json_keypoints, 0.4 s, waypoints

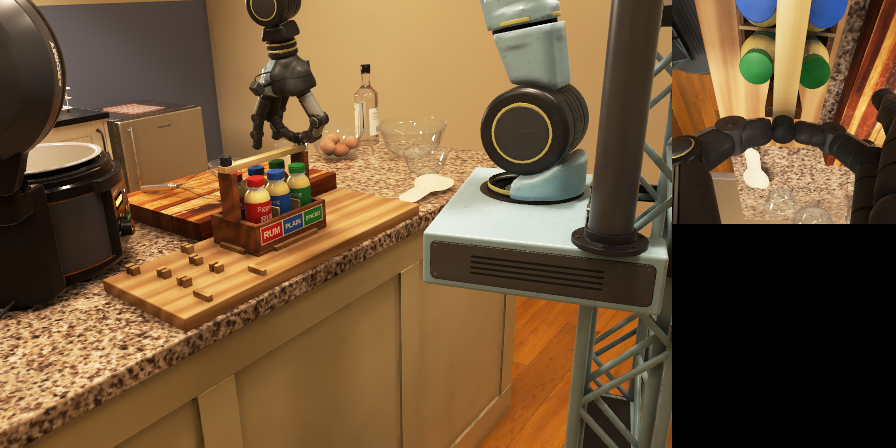R 542 -112 205, -3 -15 -99, 97 -26 1, 16, tips 0 -22 157, 30 94 177, 0 17 159, -30 94 177. Camera -44 982 470, 40 -85 -34, -91 -41 -5
{"arm": {"points": [545.6, -94.2, 323.3, 524.4, -107.0, 204.5, 559.0, -116.4, 204.8], "thumb": [0.0, -21.9, 156.9], "index": [30.3, 94.2, 176.6], "middle": [0.0, 17.3, 159.1], "ring": [-30.3, 94.4, 176.6]}}

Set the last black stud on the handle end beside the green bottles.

{"arm": {"points": [545.9, -94.0, 320.8, 531.6, -108.8, 202.1, 552.3, -114.4, 202.2], "thumb": [0.0, -21.4, 156.5], "index": [30.3, 94.1, 176.7], "middle": [0.0, 14.9, 158.1], "ring": [-30.3, 94.4, 176.5]}}
